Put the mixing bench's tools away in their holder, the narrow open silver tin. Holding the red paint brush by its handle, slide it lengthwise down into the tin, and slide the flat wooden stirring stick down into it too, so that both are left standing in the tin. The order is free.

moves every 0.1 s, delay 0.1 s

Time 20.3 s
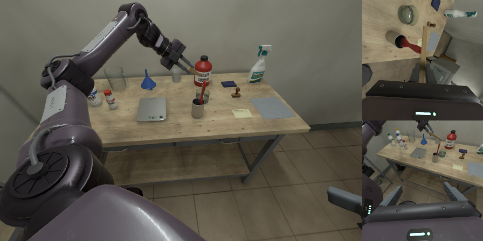C546 R564554274457560567584499554110e620556171 L513579404576564507557428540015e428554334

L497503504471476495500
L497505502471477495500
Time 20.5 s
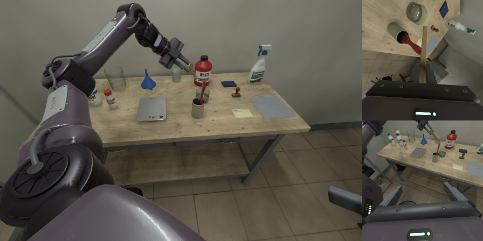C546 R564554274457560567584499554110e620556171 L512579406577563507545438564015e429555335

L498506501472477495500
L499505500472477495500
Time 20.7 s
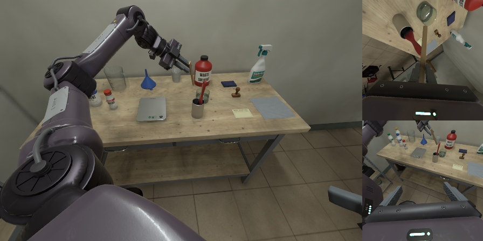C546 R564554274457560567584499554110e620556171 L512581406579561507529453583015e428556334

L500505498472479495500
L501505498474481495500
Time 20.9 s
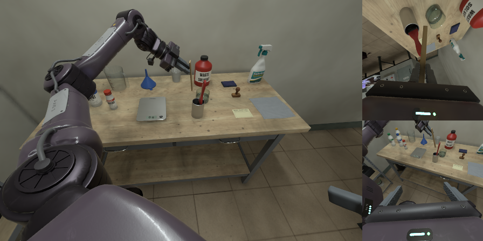C546 R564554274457560567584499554110e620556171 L512582407580560508513471595015e428558334

L501504498479484496500
L501502498486489497500
